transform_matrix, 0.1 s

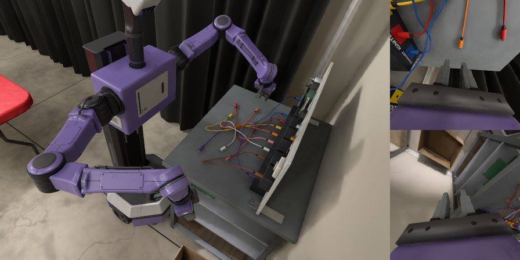R 542 -296 932, 20 21 -96, -72 70 0, 27. L 486 470 918, 5 40 -92, -99 12 0, 27. Base. Camera 700 -607 1674, -34 61 -72, 82 56 8
right matrix: -0.666 -0.717 0.204 0.542 -0.685 0.697 0.212 -0.296 -0.294 0.001 -0.956 0.932; gripper: 0.027
left matrix: -0.111 -0.993 0.047 0.486 -0.910 0.120 0.398 0.470 -0.400 0.001 -0.916 0.918; gripper: 0.027
base: 0.000 0.000 0.000

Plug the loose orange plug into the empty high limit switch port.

right matrix: -0.666 -0.717 0.204 0.543 -0.685 0.697 0.211 -0.296 -0.294 0.001 -0.956 0.931
left matrix: 0.038 -0.999 -0.020 0.473 -0.903 -0.043 0.427 0.485 -0.427 0.001 -0.904 0.885
